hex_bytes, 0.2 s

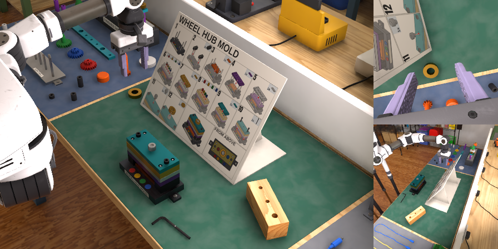R -150 846 1274, 0 100 -3, -80 -2 -60, 58. Base. Camera 1861, 0 64 77, 100 0 0

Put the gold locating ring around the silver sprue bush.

6A07619A98008008007A1800800800
